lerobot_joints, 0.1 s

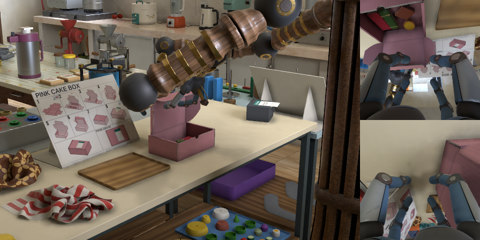R joints 18 59 -69 62 69 -84 -97, 803 -14 118, -6 29 -95, -68 69 25, 70, tips 0 -45 178, 46 1 179, 0 45 179, -45 0 179. L joints 52 60 -110 137 6 -92 30, 617 93 244, 76 -5 -65, -37 78 -50, 87, tips 0 49 179, 47 0 179, 0 -58 179, -57 0 179. Torso joints 443. Base. Camera -674 1506 734, 63 -72 -29, -75 -66 0
{"right_j1.pos": 17.6, "right_j2.pos": 59.1, "right_j3.pos": -68.7, "right_j4.pos": 61.8, "right_j5.pos": 68.6, "right_j6.pos": -83.9, "right_j7.pos": -96.5, "right_grip.pos": 36, "right_thumb_x.pos": 0.0, "right_thumb_y.pos": -44.8, "right_thumb_z.pos": 178.5, "right_index_x.pos": 45.7, "right_index_y.pos": 0.6, "right_index_z.pos": 179.1, "right_middle_x.pos": -0.1, "right_middle_y.pos": 44.8, "right_middle_z.pos": 179.1, "right_ring_x.pos": -44.7, "right_ring_y.pos": 0.2, "right_ring_z.pos": 178.6, "left_j1.pos": 51.9, "left_j2.pos": 59.8, "left_j3.pos": -109.9, "left_j4.pos": 137.1, "left_j5.pos": 6.0, "left_j6.pos": -91.7, "left_j7.pos": 29.6, "left_grip.pos": 44, "left_thumb_x.pos": 0.0, "left_thumb_y.pos": 48.6, "left_thumb_z.pos": 178.9, "left_index_x.pos": 47.4, "left_index_y.pos": -0.2, "left_index_z.pos": 178.6, "left_middle_x.pos": -0.4, "left_middle_y.pos": -57.8, "left_middle_z.pos": 178.7, "left_ring_x.pos": -57.0, "left_ring_y.pos": 0.0, "left_ring_z.pos": 178.8, "t1.pos": 442.6, "forward.pos": 0.0, "left.pos": 0.0, "turn_left.pos": 0.0}

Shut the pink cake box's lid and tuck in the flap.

{"right_j1.pos": 23.1, "right_j2.pos": 59.6, "right_j3.pos": -68.2, "right_j4.pos": 65.0, "right_j5.pos": 70.0, "right_j6.pos": -86.9, "right_j7.pos": -93.6, "right_grip.pos": 36, "right_thumb_x.pos": 0.0, "right_thumb_y.pos": -44.9, "right_thumb_z.pos": 178.5, "right_index_x.pos": 45.2, "right_index_y.pos": 0.3, "right_index_z.pos": 179.1, "right_middle_x.pos": 0.3, "right_middle_y.pos": 45.3, "right_middle_z.pos": 179.1, "right_ring_x.pos": -44.9, "right_ring_y.pos": 0.2, "right_ring_z.pos": 178.6, "left_j1.pos": 59.8, "left_j2.pos": 68.9, "left_j3.pos": -107.8, "left_j4.pos": 137.9, "left_j5.pos": 20.4, "left_j6.pos": -80.2, "left_j7.pos": 18.9, "left_grip.pos": 50, "left_thumb_x.pos": 0.0, "left_thumb_y.pos": 55.0, "left_thumb_z.pos": 178.8, "left_index_x.pos": 54.8, "left_index_y.pos": -0.2, "left_index_z.pos": 178.6, "left_middle_x.pos": -0.4, "left_middle_y.pos": -61.8, "left_middle_z.pos": 178.7, "left_ring_x.pos": -62.0, "left_ring_y.pos": 0.0, "left_ring_z.pos": 178.8, "t1.pos": 442.2, "forward.pos": 0.0, "left.pos": 0.0, "turn_left.pos": 0.0}
